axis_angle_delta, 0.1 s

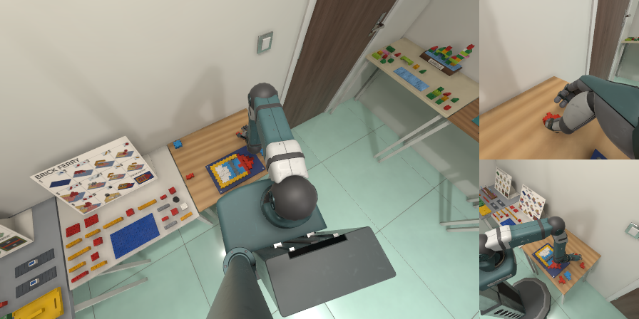R 602 -21 51, 55 46 -70, 65 -76 1, 37, tips 15 21 125, 22 73 125, 4 73 125. Base. Camera -1 157 994, 40 -11 -91, -27 -96 0

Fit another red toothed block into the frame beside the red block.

position: 0.1 0.1 0.1; rotation: -0.61 0.56 0.56 19.7; gripper: 7.5; thumb: 0.0 -1.9 0.0; index: -0.1 1.9 0.0; middle: 0.0 1.9 0.0
base: 0.0 0.0 0.0
